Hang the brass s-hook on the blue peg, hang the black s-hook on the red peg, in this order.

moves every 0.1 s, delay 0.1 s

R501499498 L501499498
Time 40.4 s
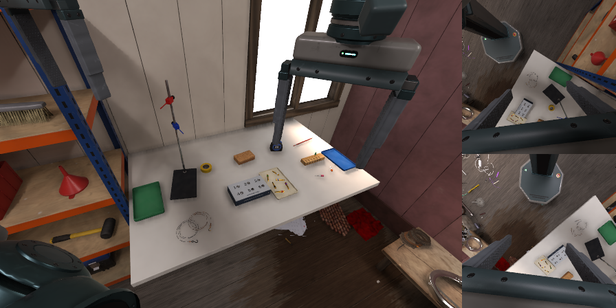C539 R536556318500600500412500547128e611509282 L427538342500600500411500546128e368490283

Le498505507
Le494514515
Le490522522
Le490526526
Le491527527
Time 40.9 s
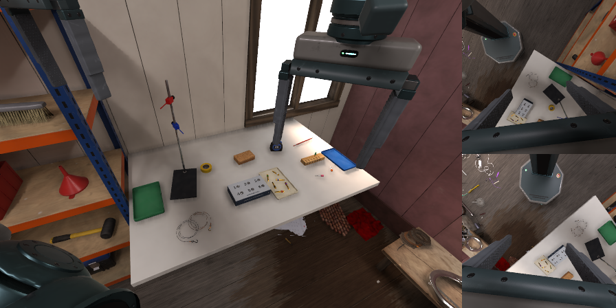C539 R536555318500600500412500547128e610508282 L427538342500600500411500546128e366495288

L498502500500499500460e492525524
R500499498 L494509506500497499460e492522517
L488520513500495499460
L481534522499492499460
L477545529499490498460
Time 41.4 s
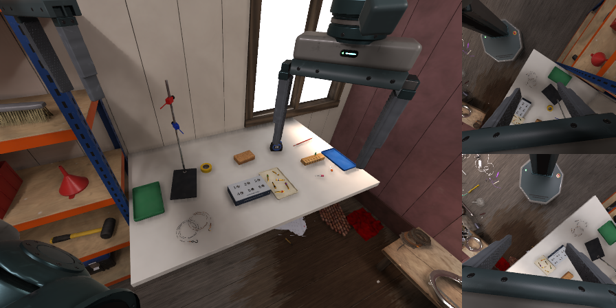C539 R536555318500600500412500547128e610508282 L423543346501600500409501542056e362505295

L476554532499488498461
L478559532498488499500
L481562530498488500500
L486563527498489500500
L490565525499490500500
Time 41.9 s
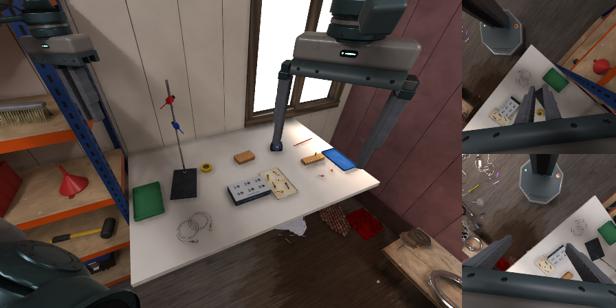C539 R536555318500600500412500547128e611508281 L416563358503600497404504529017e357520301

L493567523499491501500
L497568521498491501500
L500569519498492501500
L505569517498492501500
L509570515499493501500
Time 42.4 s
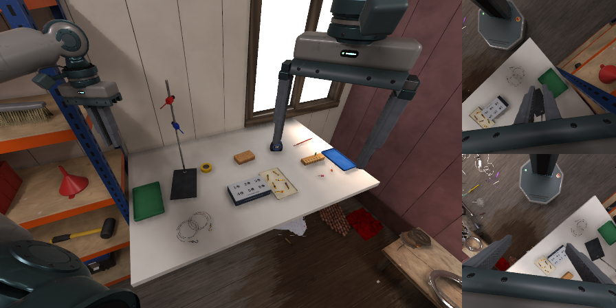C539 R536555318500600500412500547128e611508281 L414590367504600494401505516017e355536307

L513570513499493502500
L517569510499494502500
L521568508499495502500
L525567506499495502500
L529566504
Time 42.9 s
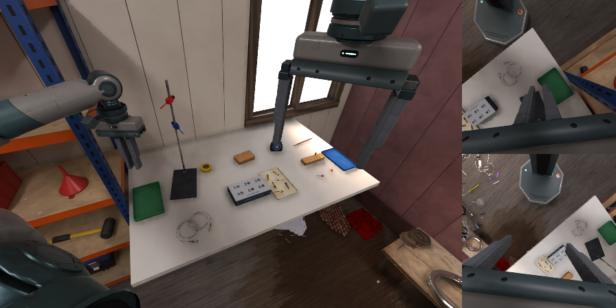C539 R536555318500600500412500547128e611508281 L419618372502600492400503508017e358558316

L533564502500497502500
L537562500501497502500
L540560498
L543559496
L546556494502499501500
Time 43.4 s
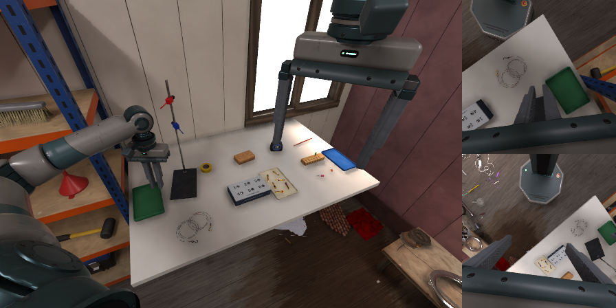C539 R536555317500600500412500547128e611508281 L434646373500600491400500503017e370589324

L548554493
L551551491503500501500
L554548489
L556545487504501500500
L558542486504501500500
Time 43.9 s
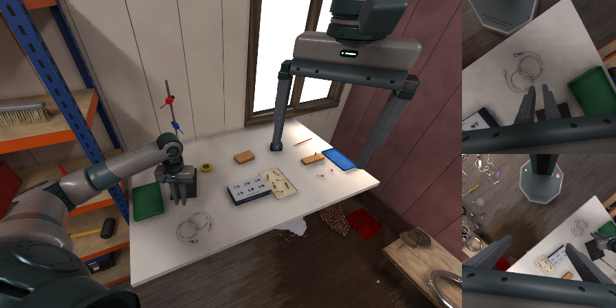C540 R535555318500600500412500547128e609508282 L450664371499600494400499503017e380604327

L558538485504501499500
L555532485504501499500
L548525486504501499500
L538518488503501499500
L527512491503501499500
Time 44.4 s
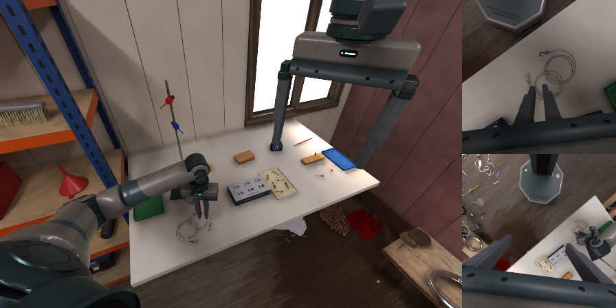C540 R535555318500600500412500547128e609508282 L473679366499600499400499504017e398621328

L516507494
hold
hold
hold
hold
hold
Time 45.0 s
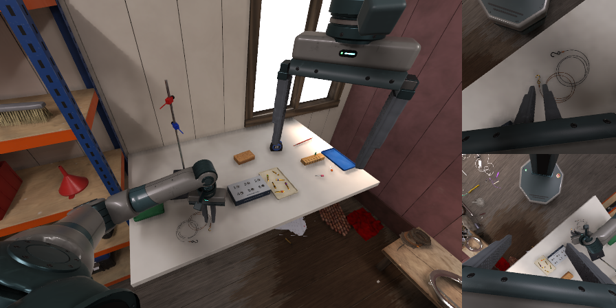C540 R535555318500600500412500547128e609508282 L477681365500600500400500505017e401624328

hold
L501497498
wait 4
L499506499
L499513499
L499519498
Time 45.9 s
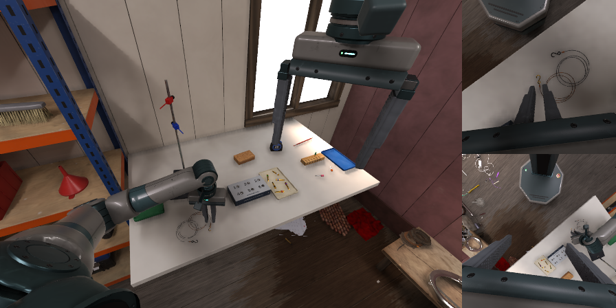C540 R535555318500600500412500547128e609508282 L477681364500600500400500505017e400624327

L499520499
L500518499
L500515498
hold
L500505499
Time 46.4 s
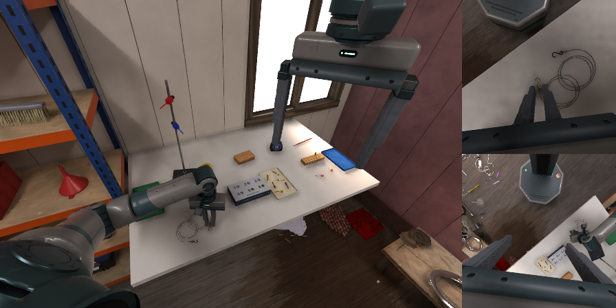C540 R535555318500600500412500547128e609508282 L476689364500600500400500505017e401626325

L501501499
L501501499500500500483
hold
hold
hold
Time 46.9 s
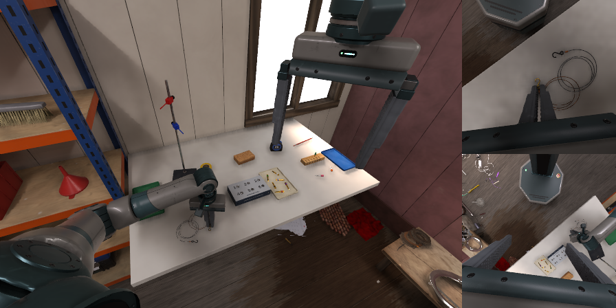C539 R535555318500600500412500547128e609508282 L476689365499600500400499505006e401626326

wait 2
L501494499
L500486500500501500500
L498480506504508501500
L496476514508516503500
L493478524513526507500
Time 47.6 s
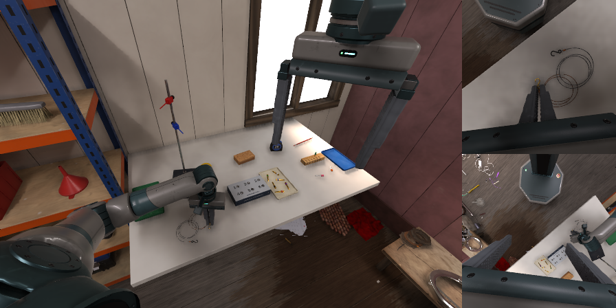C540 R535555318500600500412500547128e609508282 L476685366499600504401498511006e400624327

L491478533517534510500
L489478538519539514500
L488477540520541517500
L488474539519541520500
L488472538519541523500
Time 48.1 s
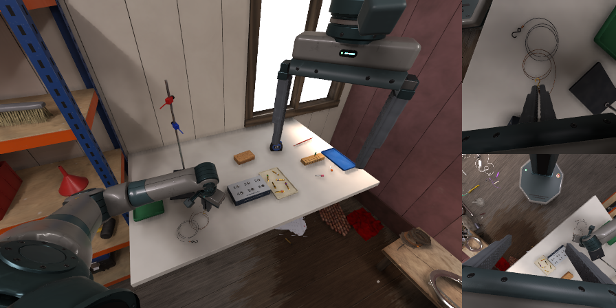C540 R535555318500600500412500547128e609508282 L472677379490596527417477551006e398617332

L488469536518540525500
L488467535517539528500
L488464533516537530500
L488462532515535532500
L488460530514533535500
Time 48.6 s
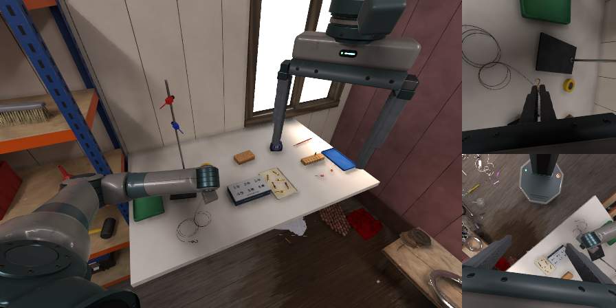C540 R535555318500600500412500547128e609508282 L467664395480579559473438574006e397606339

L487458528514531537500
L487457526513529539500e501476514
L485457525513527541500
L484457525512524542500
L484458524512522544500
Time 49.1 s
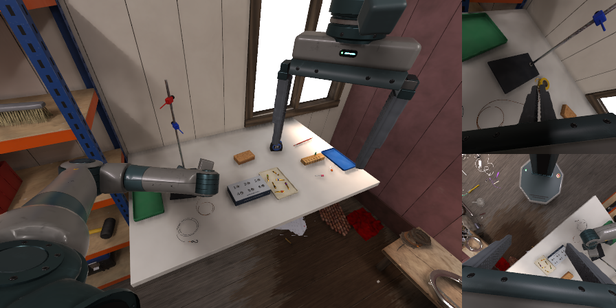C540 R535555318500600500412500547128e609508282 L462649405473556578532429562006e396599343

L484458523511519545500
L485458521511516546500
L486457519510513547500
L488456517510511547500e503481509
L490458514509508544500
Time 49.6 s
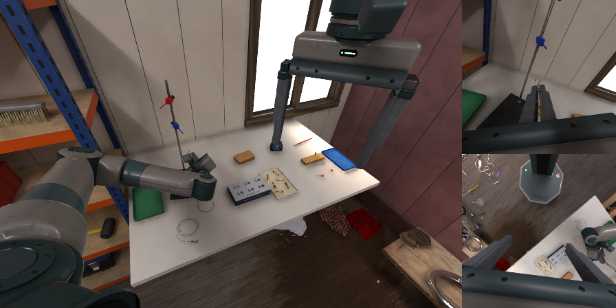C540 R535555318500600500412500547128e609508282 L456633414469526591581458540006e396591346

L492462511508505540500
L494470507507503531500
L496477504505501523500
L497486501503500514500
L499492500502500507500
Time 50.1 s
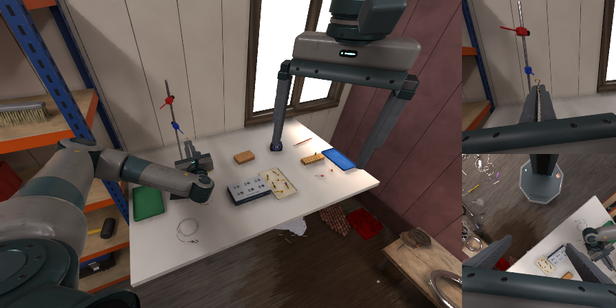C540 R535555318500600500412500547128e609508282 L452621418468501595595498532006e397585349

hold
hold
hold
hold
hold
L496497503
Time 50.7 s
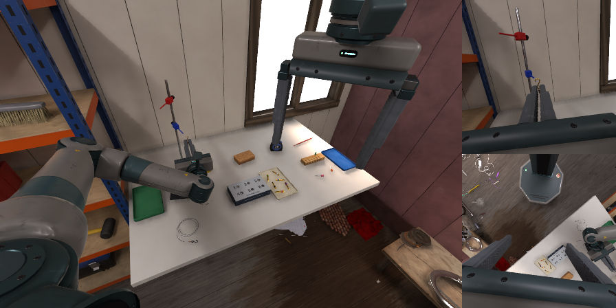C540 R535555318500600500412500547128e609508282 L452620418468500595595500532006e397585349

L492496508
L489496512
L488497514
L489498513
L490498513
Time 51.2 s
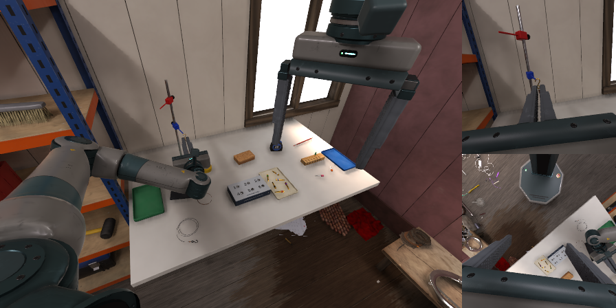C540 R535555318500600500412500547128e609508282 L449620422468500595595500532006e395584348

L490498514
L488498516
L487498517
L488499516
L491500512
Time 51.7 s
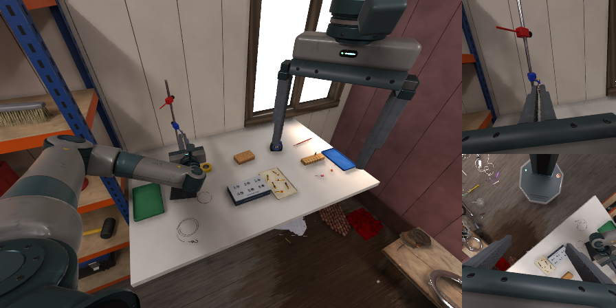C540 R535555318500600500412500547128e609508282 L444620429468500595595500532006e392582347

L495500507
hold
L499499500
hold
hold
L500499498500500500518
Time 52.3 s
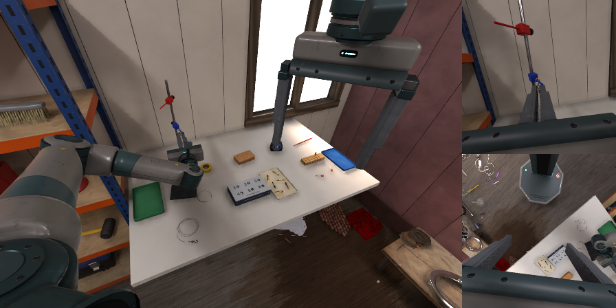C540 R535555318500600500412500547128e609508282 L443620431468500595595500532006e391582347

hold
hold
hold
L502498496e504498503
L506498491
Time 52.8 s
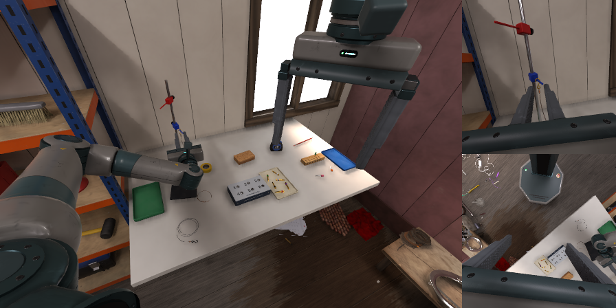C540 R535555318500600500412500547128e609508282 L442620431468500595595500532024e391582347

L512498483
L518500475
L520500471
L519500473
L514499479
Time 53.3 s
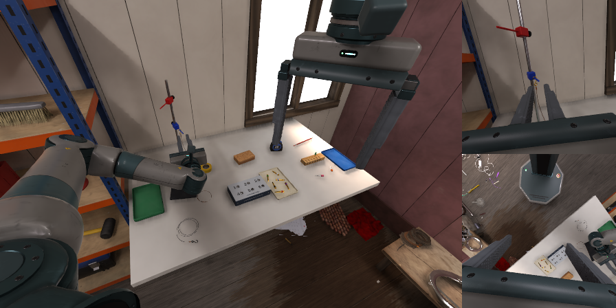C540 R535555318500600500412500547128e609508282 L447620425468500595595500532024e393583348

hold
hold
hold
L501499498
hold
hold
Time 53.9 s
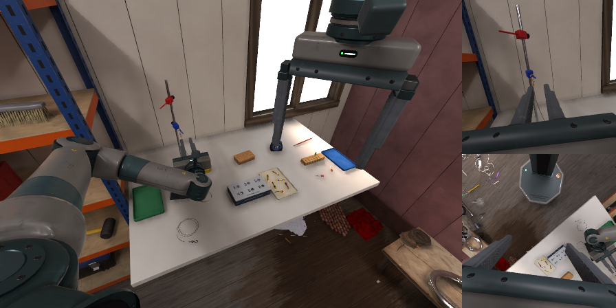C540 R535555318500600500412500547128e609508282 L450621420468500595595500532024e395585348

hold
L503507494493500504493
L505517488486501509500
L508530480476503514500
L510538471469504519500e503493504
L510542464464507521500
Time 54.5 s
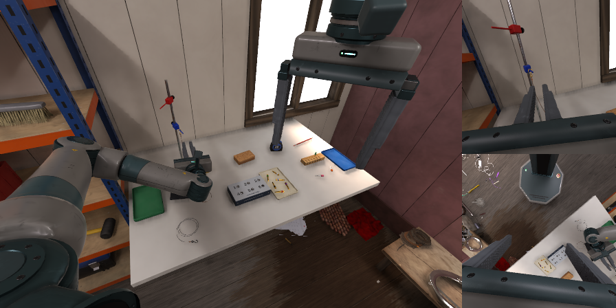C540 R535555318500600500412500547128e609508282 L452627417469512594595514529017e396584349

L509541459462509522500
L506539454462512521500
L504536451462515520500
L502533448462518519500
L500532446462520518500
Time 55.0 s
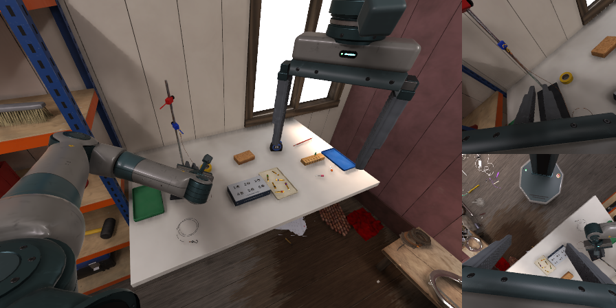C540 R535555318500600500412500547128e609508282 L454642402472545585588547504017e394581349

L498530444463522516500
L497531441463524514500
L496533440464526512500
L496537440464528510500
L499540442465530508500
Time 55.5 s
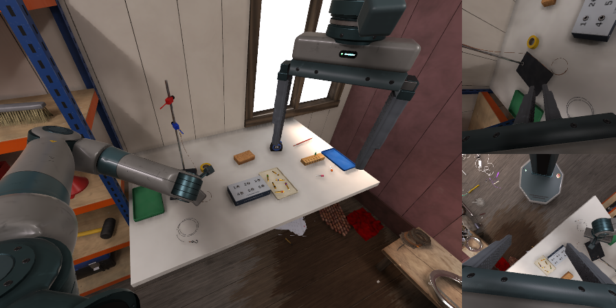C540 R535555318500600500412500547128e609508282 L454656379481580557567553448017e386574345

L503542444466531505500e489491494
L507542445467532503500e494495497
L510539447468532500500
L512533451471530498500
L512527457475527496500
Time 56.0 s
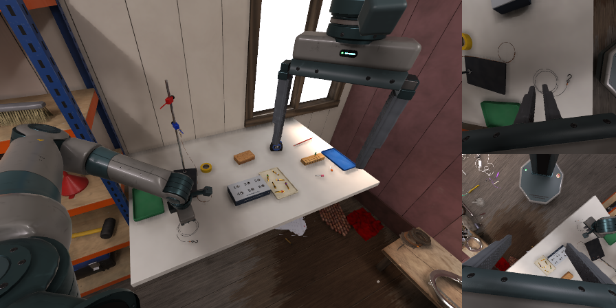C540 R535555318500600500412500547128e609508282 L455671359491596526536527411017e383572344

L510519466481522496500
L507513475486516496500
L505507484
hold
hold
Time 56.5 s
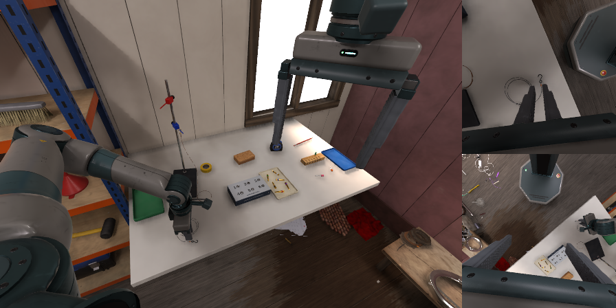C540 R535555318500600500412500547128e609508282 L459679346500600501509501400017e383573344

L501500498499501500500
hold
hold
hold
L500506499
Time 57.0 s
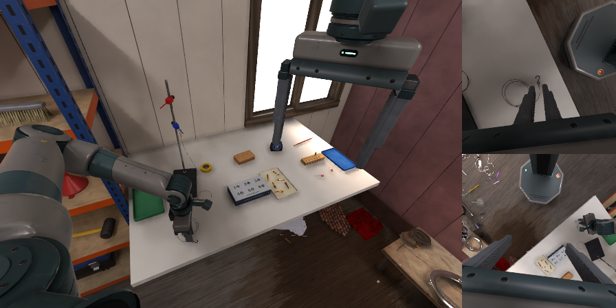C540 R535555318500600500412500547128e609508282 L459680346500600500507500400017e384573344

L499514499
L499521499
L500522499
L500519499
L500514499
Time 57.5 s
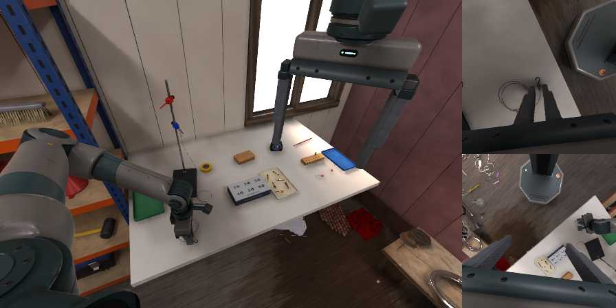C540 R535555318500600500412500547128e609508282 L459686346500600499507499400017e385576344

L500508499
hold
hold
hold
L500500499501500500483
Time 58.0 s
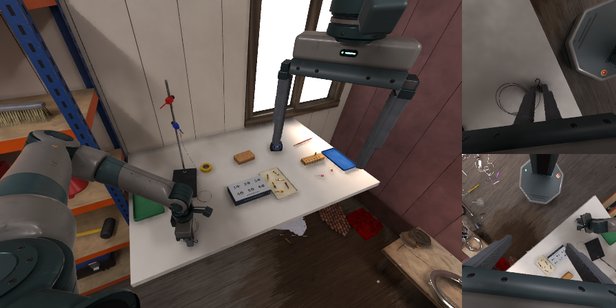C540 R535555318500600500412500547128e609508282 L459689346500600500507500400017e386577345

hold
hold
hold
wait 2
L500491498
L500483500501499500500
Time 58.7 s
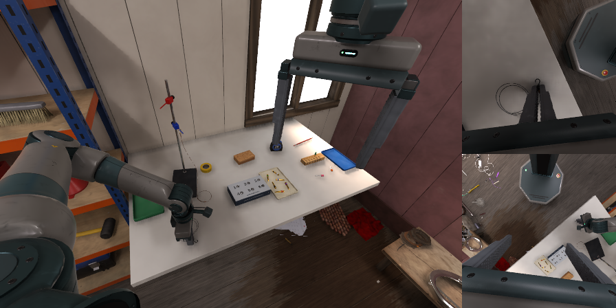C540 R535555318500600500412500547128e609508282 L459689346500600500507500400006e386577344

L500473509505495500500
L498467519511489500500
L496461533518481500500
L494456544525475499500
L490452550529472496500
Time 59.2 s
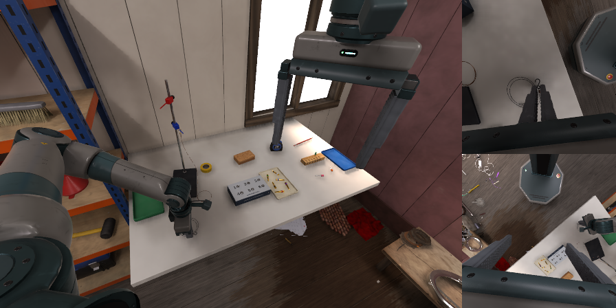C540 R535555318500600500412500547128e609508282 L458678353499599512520512403007e382573342

L488447553531471494500
L485443553532471491500
L484440553532472489500
L482438551532474487500
L480436549532475485500
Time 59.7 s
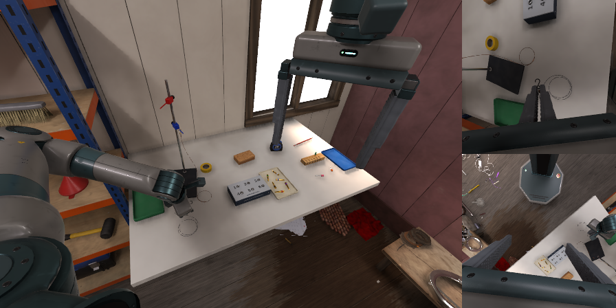C540 R535555318500600500412500547128e609508282 L453660372497588547553541426006e376570338

L478434546532477484500e482490484
L477433544532479482500e483490483
L476431541532481480500e482489481
L475430539532482479500
L475429536532484478500
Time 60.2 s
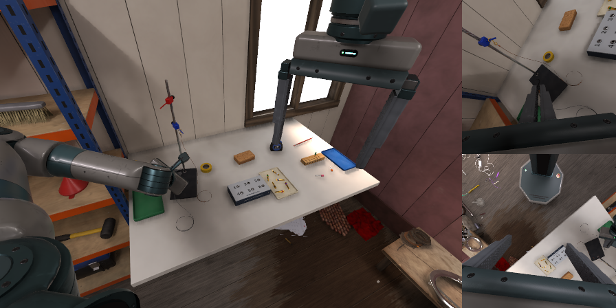C540 R535555318500600500412500547128e609508282 L445635390494563578581548467006e368566331

L475429534532487477500
L474428532532489476500
L474428531532491475500
L478434528530494476500
L483442525527496478500
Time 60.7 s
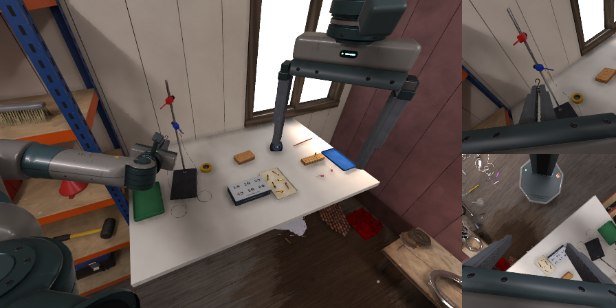C540 R535555318500600500412500547128e609508282 L434608404492528596597526501006e361563323

L489455520522498483500
L495468515516499487500
L498480509
L500489504505500496500
hold
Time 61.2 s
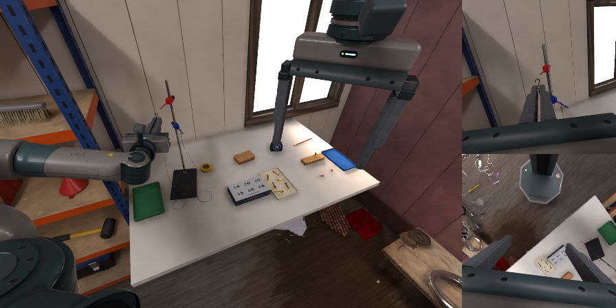C539 R536556318500600500412500547128e611509281 L431591412492501600600501508006e361562320

hold
hold
hold
hold
hold
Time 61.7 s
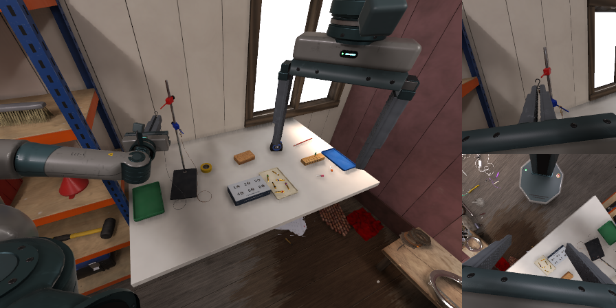C539 R536556318500600500412500547128e611509281 L431591413492500600600500508006e361562320

L501499498
hold
hold
hold
L502498505
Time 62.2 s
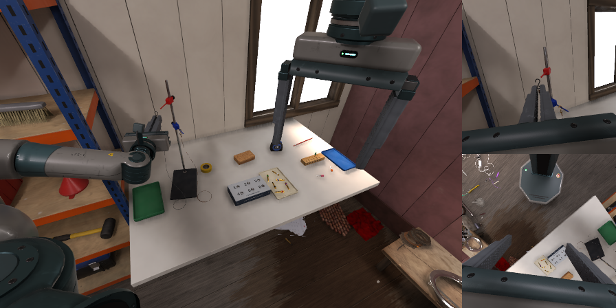C539 R536556318500600500412500547128e611508281 L431591413492500600600500508006e361562320

L504498511500499500500
L505497517
L505498518
L504498517
L504498516
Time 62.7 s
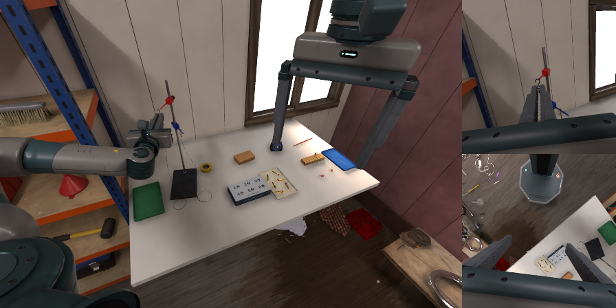C539 R536556318500600500412500547128e611509281 L432591418491500600600500509006e363564323

L504498517
L505498519
L505499520
L506499519e510502512
L504499514e509501510
